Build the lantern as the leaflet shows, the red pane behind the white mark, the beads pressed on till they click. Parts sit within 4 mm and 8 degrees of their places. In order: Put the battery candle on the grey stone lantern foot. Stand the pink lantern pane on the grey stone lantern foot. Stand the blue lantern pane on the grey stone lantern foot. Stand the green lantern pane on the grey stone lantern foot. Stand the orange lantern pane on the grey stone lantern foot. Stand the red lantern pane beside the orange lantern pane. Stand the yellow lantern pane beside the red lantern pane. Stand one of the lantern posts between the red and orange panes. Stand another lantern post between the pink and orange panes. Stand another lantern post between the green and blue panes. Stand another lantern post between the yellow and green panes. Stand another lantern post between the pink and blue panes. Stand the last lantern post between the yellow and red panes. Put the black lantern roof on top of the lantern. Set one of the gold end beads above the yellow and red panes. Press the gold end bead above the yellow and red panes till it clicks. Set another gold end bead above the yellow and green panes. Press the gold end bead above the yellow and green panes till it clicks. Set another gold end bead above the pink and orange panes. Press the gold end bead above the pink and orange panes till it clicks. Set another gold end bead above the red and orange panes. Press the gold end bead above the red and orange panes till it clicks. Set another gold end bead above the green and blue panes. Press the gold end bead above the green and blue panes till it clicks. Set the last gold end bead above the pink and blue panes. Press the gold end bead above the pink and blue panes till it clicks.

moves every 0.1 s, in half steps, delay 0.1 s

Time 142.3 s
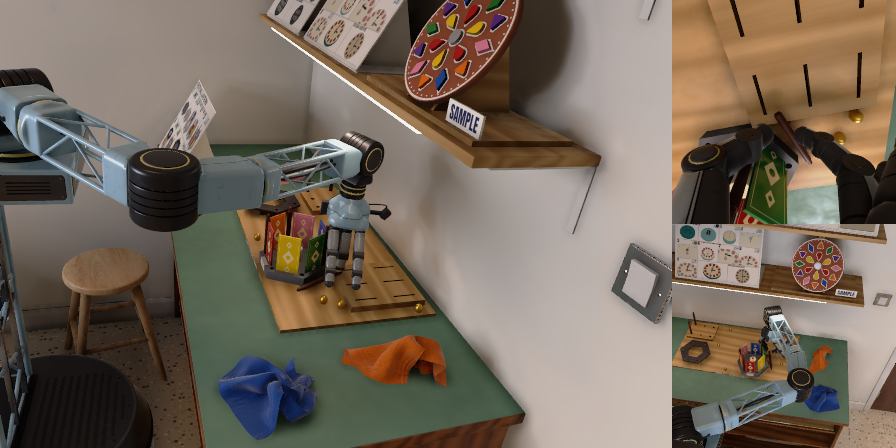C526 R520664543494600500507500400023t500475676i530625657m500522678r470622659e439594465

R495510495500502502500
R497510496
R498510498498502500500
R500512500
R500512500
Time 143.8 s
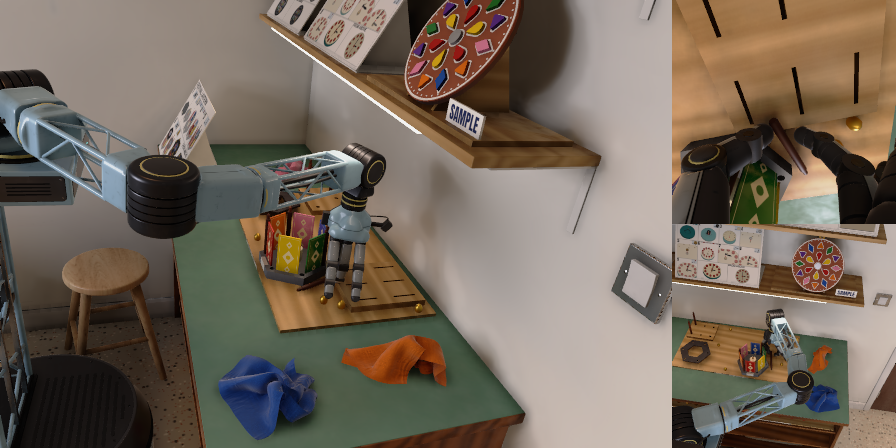C526 R522670539493600500505500400023t500475676i530625657m500522678r470622659e439597464

R506500491
R506500491
R506498489
R506498489
R506500489
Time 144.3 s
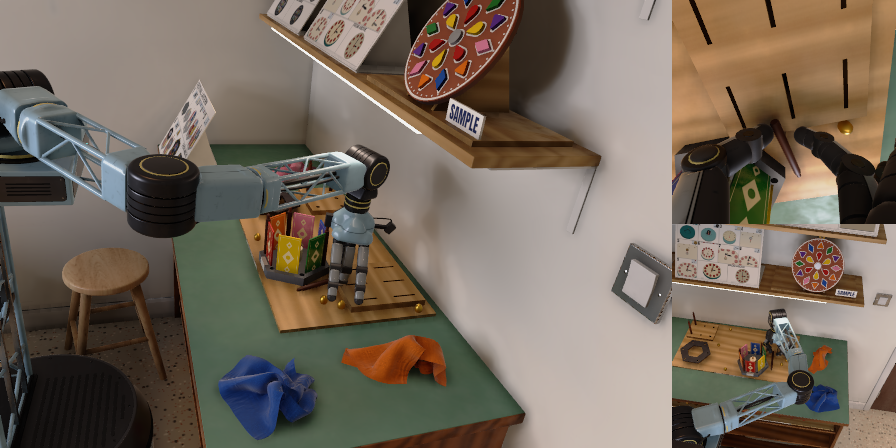C526 R524669536493600499505500400023t500475676i530625657m500522678r470622659e438596464

R506500491
R506500489
R506500489
R506500489e498508498
R504500489
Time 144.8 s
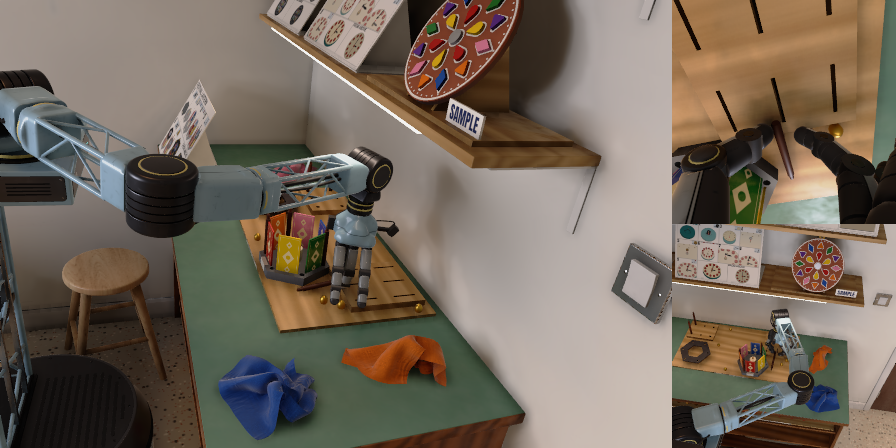C526 R525669534493600500505500400023t500475676i530625657m500522678r470622659e438596464

R504500489
R504500489
R504500489
R504500489
R504500489
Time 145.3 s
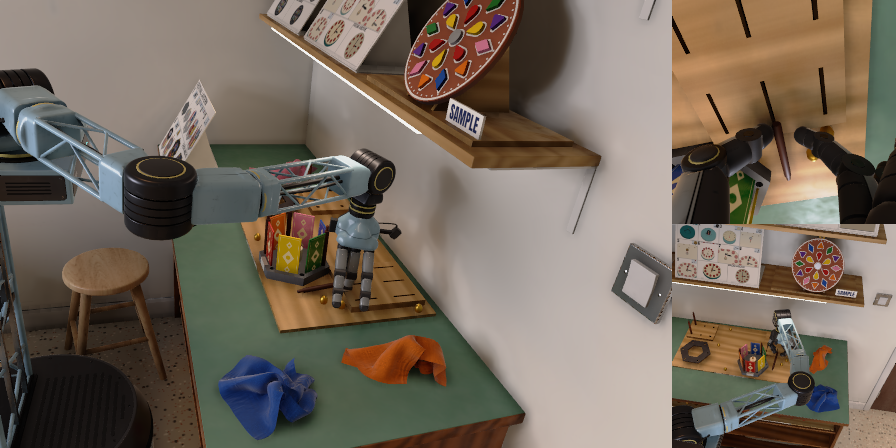C526 R526670531493600499505500400023t500475676i530625657m500522678r470622659e438597463

R502500491
hold
hold
hold
hold
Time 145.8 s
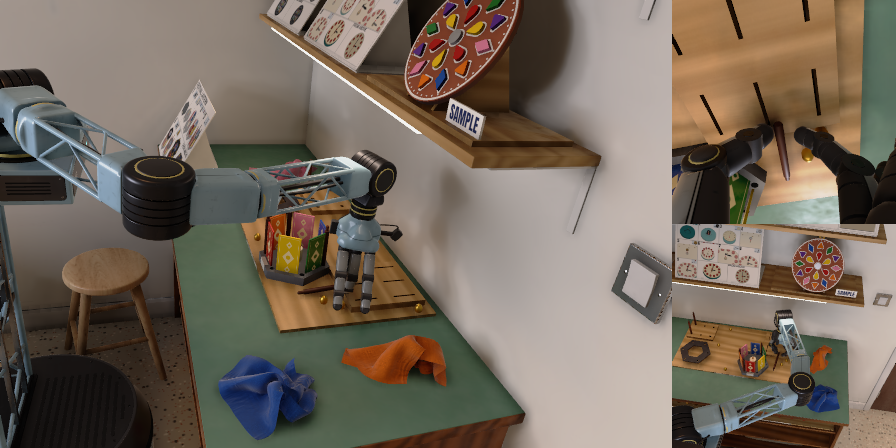C526 R527670529493600499505500400023t500475676i530625657m500522678r470622659e437597462

hold
R491498504502494498500t500501500m500499500r500502498
R478496504501488494500t500504499i500497502m500494498r500501499
R472496502500484490500t500501500i500499500m500499500r500502498
R471498498498484488500t500504498i500498502m500494498r500501499
R474504495498484490500t500500501i500502498m500502501r500505496
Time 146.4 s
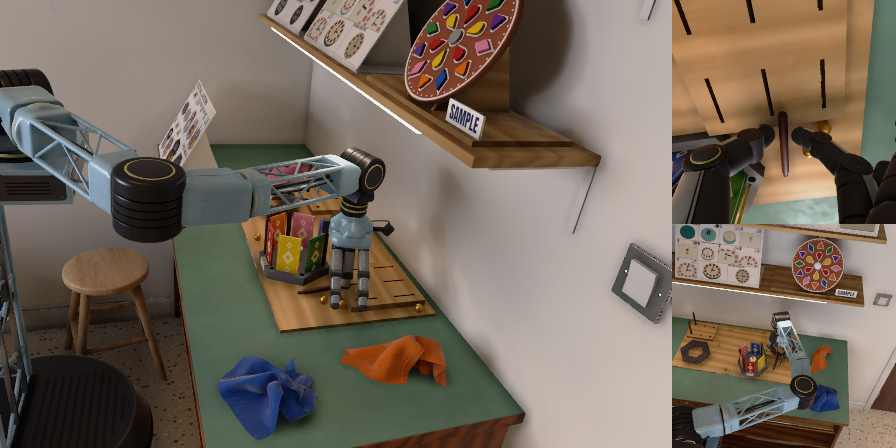C526 R522669530500600499515499401018t500477675i530623658m500519677r470621660e433596457

R476508495498488492500
R483512495501492496500t500499501r500503497
R489516498502496498500r500501499
R496514499
R500512500e500514502
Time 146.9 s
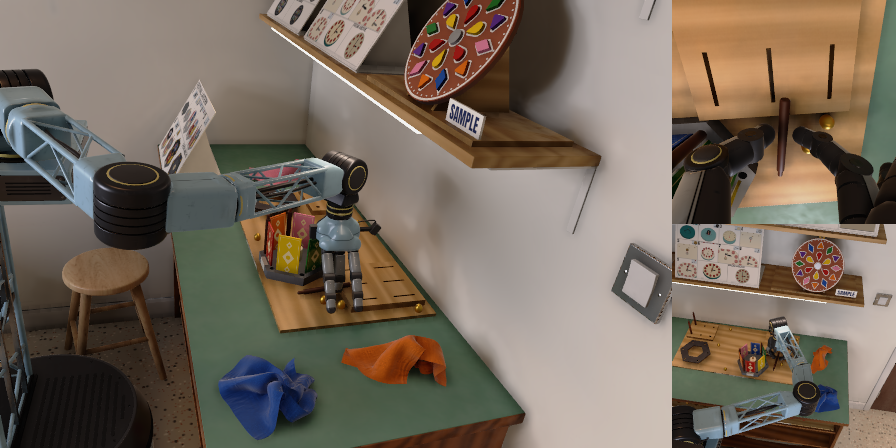C526 R518672529504600499521498402020t500477676i530624657m500520678r470625657e429597453

R500506500
hold
hold
Rt500502500m500499500
Rt500506500m500495500
hold
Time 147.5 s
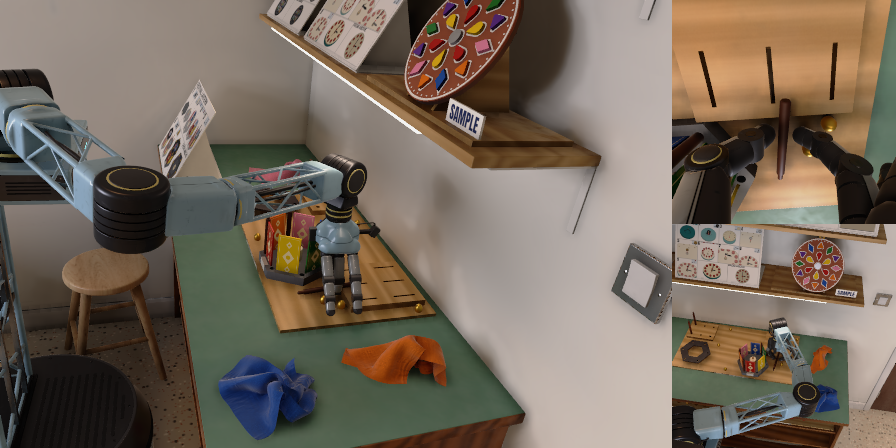C526 R518673529504600499521498402019t500478676i530624657m500520678r470625657e429599453

Rt500506500m500495500
Rt500506500m500495500
Rt500503500m500499500
Rt500503498i500499501m500495498r500498501
Rt500506497i500497503m500489495r500494505
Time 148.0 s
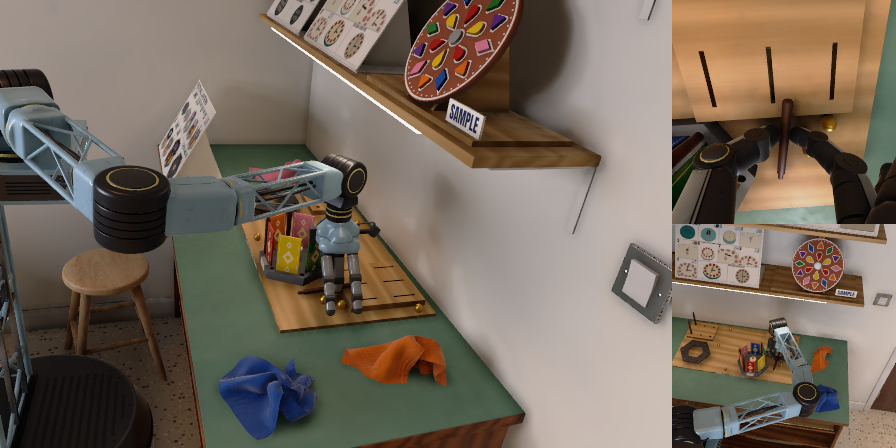C526 R518673529504600499521498402009t500484677i530624657m500516679r470625657e429599453

Rt500509495i500494505m500485493r500493506
Rt500509496i500492506m500486494r500492506
Ri500492506r500492506
Ri500492506m500486495r500492506
Ri500492505r500492505
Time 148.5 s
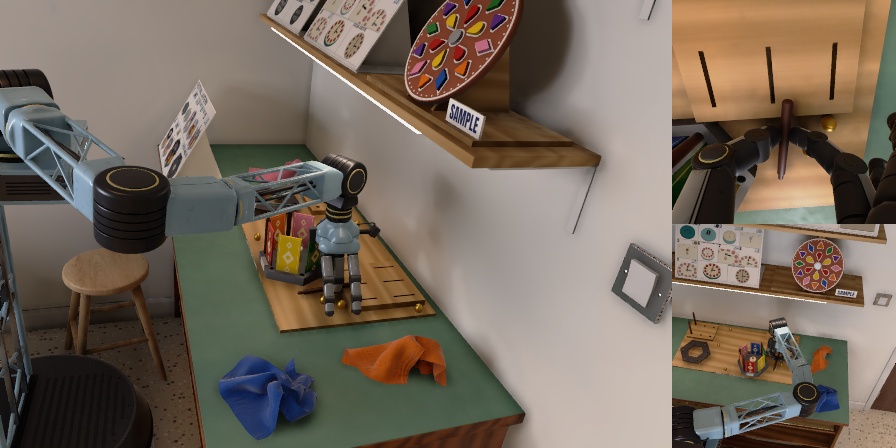C526 R518673529504600499521498402006t500485675i530616664m500515677r470614665e429599453

Ri500492505r500492505
R500492500i500492505r500492505
R500476500i500493504r500492505
R504460499500492500500i500494504r500492504
R512452498500480498500i500494504r500493503
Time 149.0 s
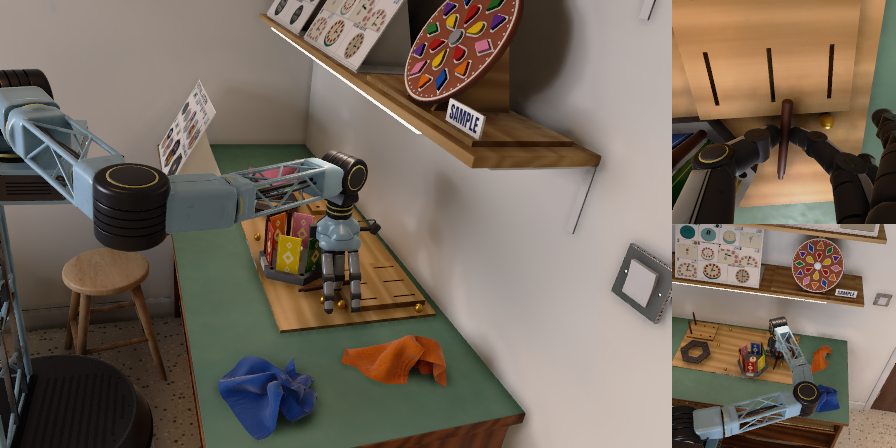C526 R518670529504600499522498402006t500485675i530604671m500514678r470602673e429597453

R524454495502466498500i500494503r500495502e505480503
R531462494502454498500i500493504r500496502e507486507
R531476494504444497500e505496505
R529490492504442497500
R527498491504442497500
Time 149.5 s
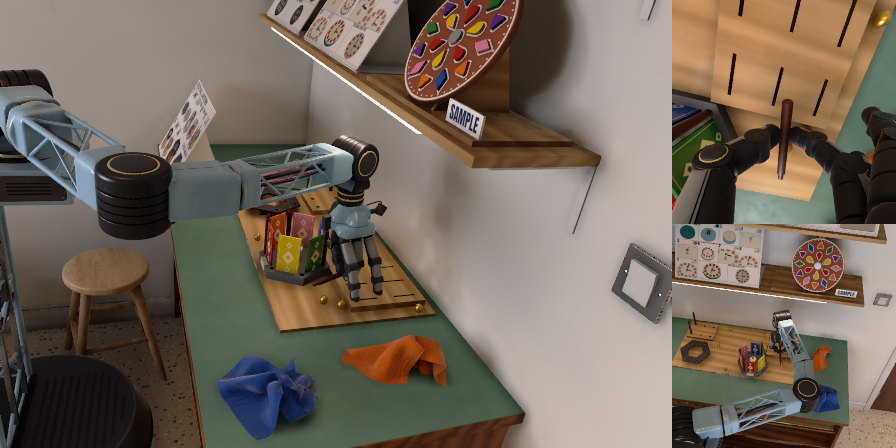C526 R525661528506600502556499417006t500485675i530596676m500514678r470595676e430593454

R527504491504442497500
R529506492504440497500e506512507
R531506490504440497500e511516512
R533508489504442499500
R534510489504442499500
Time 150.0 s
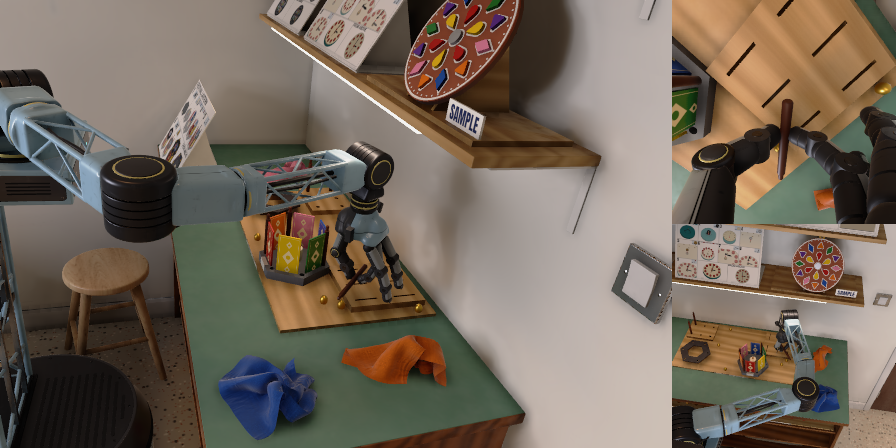C526 R533662525504600509592500460006t500485675i530595676m500514678r470594676e432595456

R533514489504448499500
R529518490504456499500
R521518494502468500500
R512518498500482500500
R506514499500492500500
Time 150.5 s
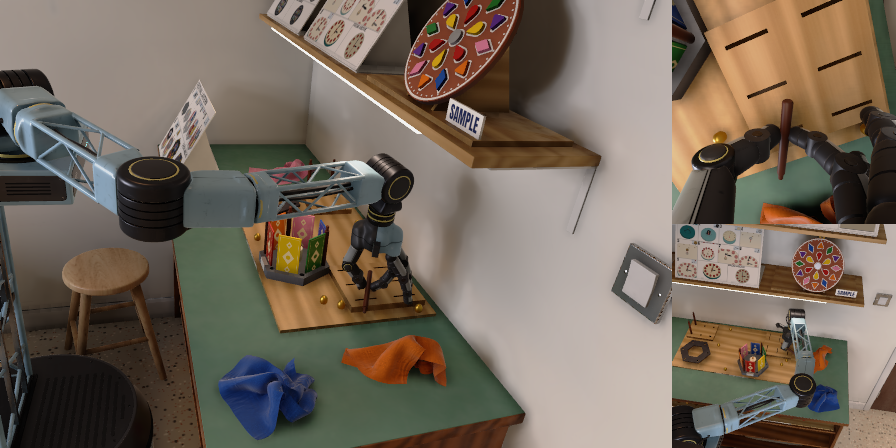C526 R539666523500599512600500493006t500485675i530595676m500514678r470594676e436597461

hold
R500502500500500498500
hold
hold
R500504500
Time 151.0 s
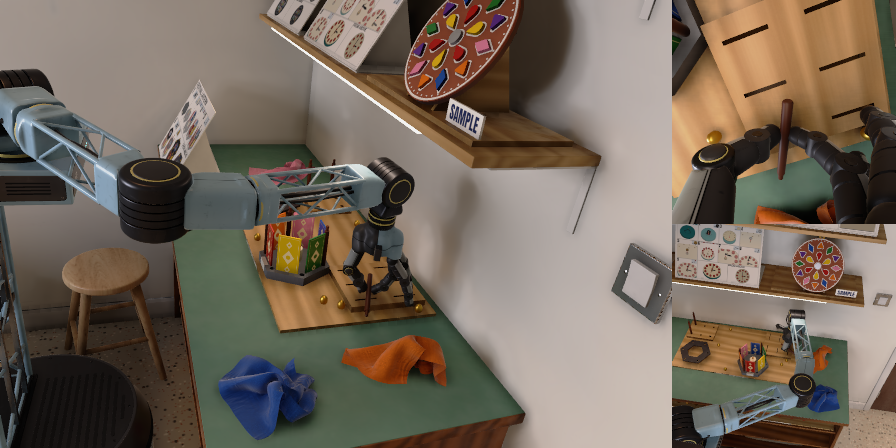C526 R540667523501599512600500494006t500485675i530595676m500514678r470594676e436597461

R500508500
R500510500
R500508500t500506498m500489496
Rt500502499m500496499
R500502500t500499500m500501500
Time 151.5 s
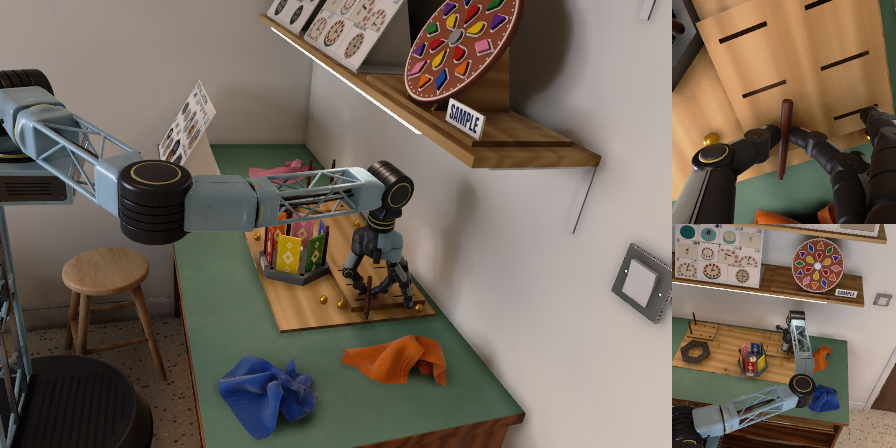C526 R540669523501599512600500494007t500485676i530595676m500515678r470594676e436598461

hold
Rt500499500m500501500
hold
Rt500497500m500503500
Rt500497499
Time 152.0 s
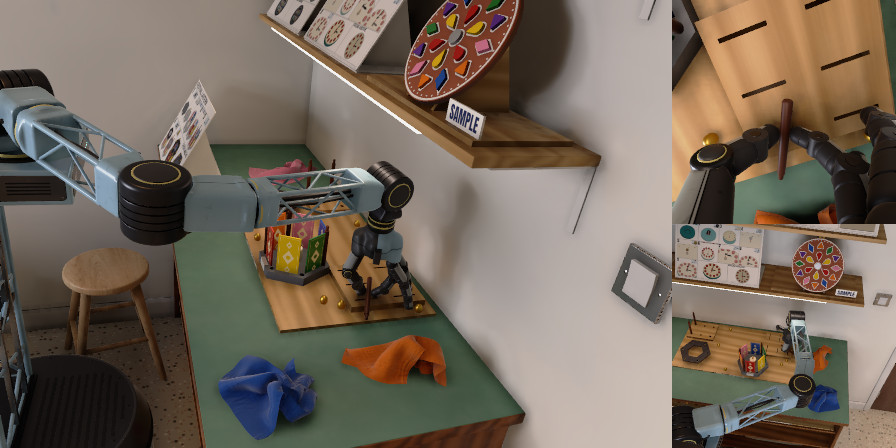C526 R540670523501599512600500494010t500483676i530595676m500517678r470594676e436598461

Ri500502499r500502499
Rt500498500i500515491m500501500r500515492
Rt500498501i500517491r500520489
Ri500516490r500522486
Ri500515489r500516489
